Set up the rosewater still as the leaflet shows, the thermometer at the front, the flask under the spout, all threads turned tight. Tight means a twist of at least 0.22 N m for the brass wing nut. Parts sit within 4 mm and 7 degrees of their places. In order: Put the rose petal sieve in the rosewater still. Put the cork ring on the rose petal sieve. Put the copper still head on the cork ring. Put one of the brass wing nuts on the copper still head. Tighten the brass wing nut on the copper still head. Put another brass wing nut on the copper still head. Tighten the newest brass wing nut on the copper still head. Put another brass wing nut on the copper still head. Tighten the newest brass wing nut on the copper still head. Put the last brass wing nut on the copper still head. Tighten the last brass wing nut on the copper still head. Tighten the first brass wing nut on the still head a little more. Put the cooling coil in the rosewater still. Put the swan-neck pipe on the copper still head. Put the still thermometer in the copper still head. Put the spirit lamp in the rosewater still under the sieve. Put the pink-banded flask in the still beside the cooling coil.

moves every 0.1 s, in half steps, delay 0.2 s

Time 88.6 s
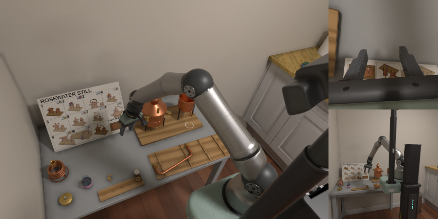C544 R466721425473596493440478423052e534604387

R477546406516442519500
R474550407517444517500
R473554411519444519500
R473558416520444520500
R475558430517454517500
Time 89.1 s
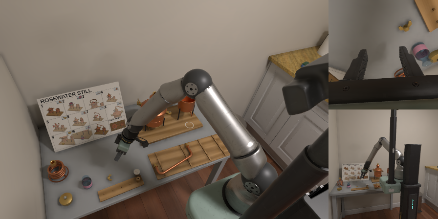C544 R459734398462592490493486401052e534606391

R478556449512466514500
R486540472509480509500
R494518491
hold
hold
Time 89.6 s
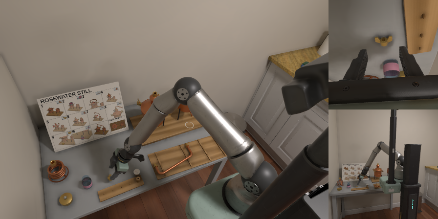C544 R453748384455588488527500404052e529619397

hold
R496520499
R490540497
R487544498
R490536497
R494520498
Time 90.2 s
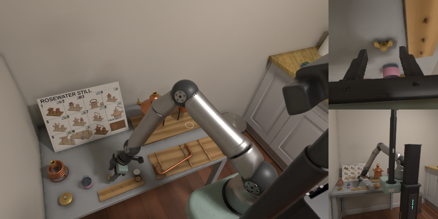C544 R452752384455588488527500404052e526623397

R498506499
R500500500
hold
R500500500498500499492
hold
R500500500500502500492
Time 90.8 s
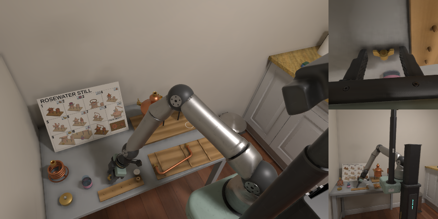C544 R451757384455588488527500404052e524628397

R500500500500500500492
R500500500500500500492
R500500500500500500492
R500500500500500500492
hold
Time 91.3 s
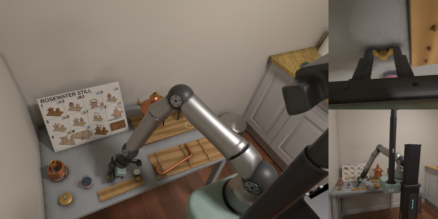C544 R451757384455588487526500404034e524628398

R500496500500500500492
R502478501
R507456508504496501500
R523442527521484505500
R537438544537470510500
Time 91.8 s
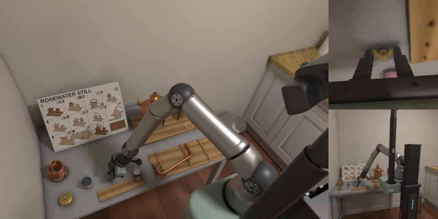C544 R451752384455588488528501404033e526623397

R549438558543464509500
R557442564544464507500
R561448569546464504500
R561450572548466503500e537444477
R563450573549466501500
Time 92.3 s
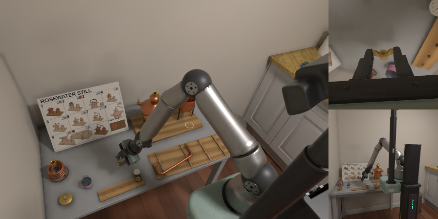C544 R464737398449586506552536422033e534608393

R567452574548468498500
R566454573548468495500
R566456576549468494500
R568456577549470491500
R567458574550472489500
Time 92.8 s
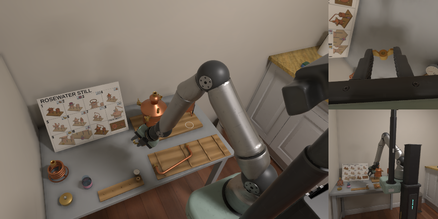C544 R482723419445579527572561467033e543594386

R567460574549472487500
R567462574551472485500
R567464574549474484500e507494498
R566466573550476482500e503498502
R564470572550478479500e496506505
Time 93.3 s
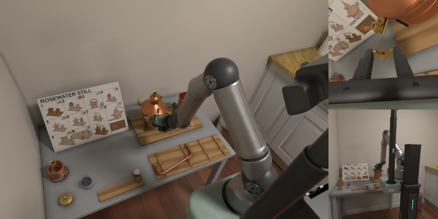C544 R501712440443568547581555519033e547588380

R562474568549480477500e489512509
R559480565550482475500e481520513
R555488560549484474500
R541502545538488478500
R526512529526490484500
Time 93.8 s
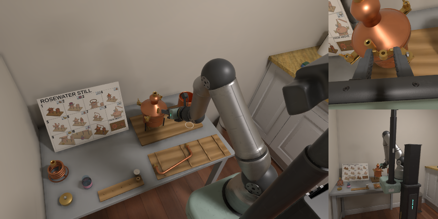C544 R520705460446552566582514556033e544592384

R514510515516496492500
hold
hold
hold
R501514498499500502500
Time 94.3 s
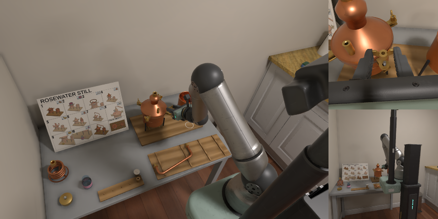C544 R524706464447547570580500560033e540597386

R501526498498500503500
R500526500498500503500
R500518500
R501510498
hold
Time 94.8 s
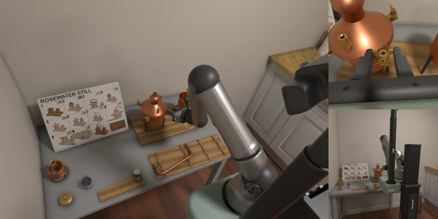C544 R524711464446547570580502560033e538601389

R500500500
hold
R500500500500500500510
R500500500500500500508
hold
hold
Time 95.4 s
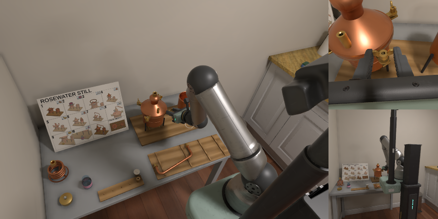C544 R524712464446547570580502560037e537602390

R500496500
R500478500
R500464500497502500500
R503470500486512499500
R504486501472524497500
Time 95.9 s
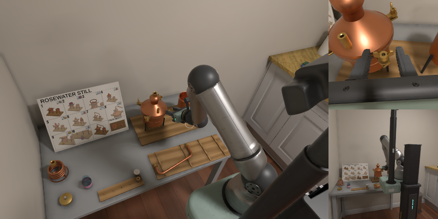C544 R524710464446547570580502560041e538600389

R504496501461536496500
R507502500451544496500
R507500500448550497500
R508500499449552495500
R508498496451552496500
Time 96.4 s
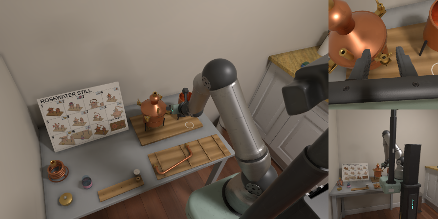C544 R525706464465568564592515535041e547588380

R508496496452554497500
R506496495454554499500e530506537
R503498492453554500500e510518537
R500496493453556500500e502524538
R501496496456554500500
